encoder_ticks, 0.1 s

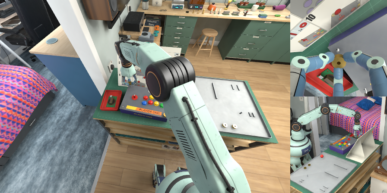R joints -36 51 55 -4 68 -166, 524 387 107, 0 0 -100, -92 -40 0, 19, tips 0 -17 146, 15 9 145, -16 8 146. Torso joints 284. Base. Camera 43 219 673, 56 7 -83, 13 -99 0
1639,2628,2674,1998,2822,158,19,0,-17,146,15,9,145,-16,8,146,284,0,0,2048

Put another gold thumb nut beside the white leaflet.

1641,2636,2668,1998,2819,157,4,0,-6,141,2,2,138,-2,-1,138,284,0,0,2048
